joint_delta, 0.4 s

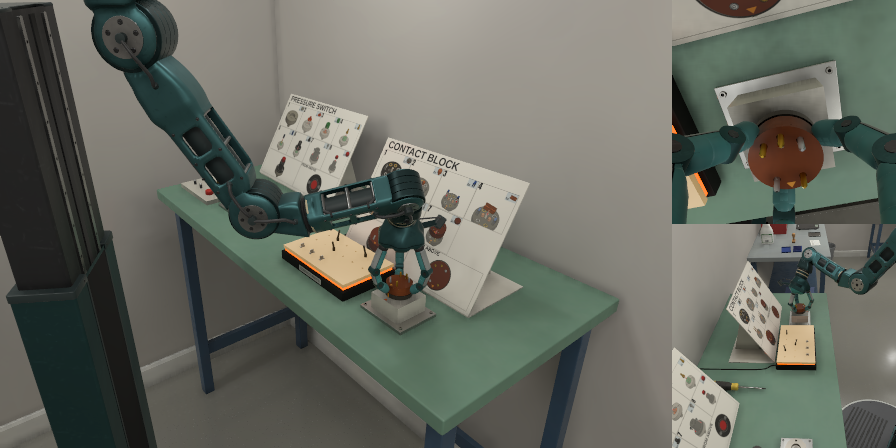R joints 9 23 82 40 -99 102, 519 3 72, 1 0 -100, -21 -98 0, 47, tips 0 -30 152, 28 16 151, -28 16 151. Torso joints 811. Base. Camera 289 -900 650, 10 90 -43, 99 -11 -1

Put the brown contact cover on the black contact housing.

R500501494498500501485t500506499i492496498m507496498 T499 B500500500
